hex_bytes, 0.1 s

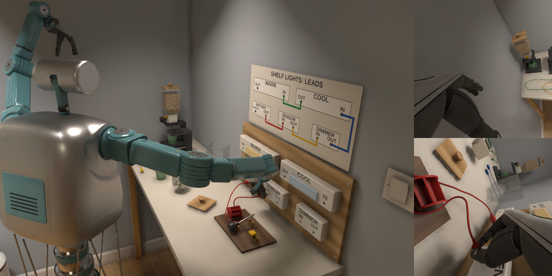R 221 625 1074, 40 89 22, -47 0 88, 2, tips 18 35 124, 16 59 126, 6 45 63. L -690 121 1556, 0 100 0, -34 0 -94, 96, tips 15 12 123, 21 -106 124, 4 -106 125. Base. Camera 706, 0 34 94, 100 0 0

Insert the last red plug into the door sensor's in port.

800800800800800800FFF7FD80F7F380D7E77F3800800800800800800800800800000800800800800800800800800800800800800
